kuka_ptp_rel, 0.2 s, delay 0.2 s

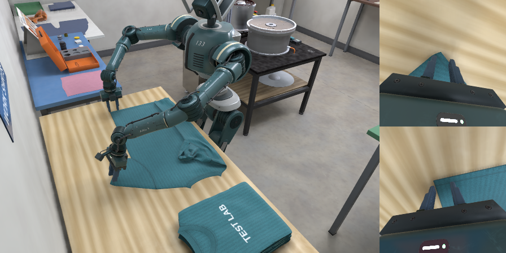R joints 80 44 -108 85 -96 64 -43, 491 -257 832, 0 1 -100, -100 6 0, 36. L joints 76 25 -101 49 82 -54 34, 650 242 834, 28 2 -96, 7 -100 1, 31. Torso joints 444. Base. Camera 789 1113 1751, -40 -68 -61, -87 49 2

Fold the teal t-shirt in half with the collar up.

R: PTP_REL {A1 -0.76, A2 -0.39, A3 -0.08, A4 -0.93, A5 -0.19, A6 -0.68, A7 -0.35}
L: PTP_REL {A1 -0.88, A2 -0.97, A3 0.39, A4 -2.26, A5 0.30, A6 0.50, A7 -1.04}
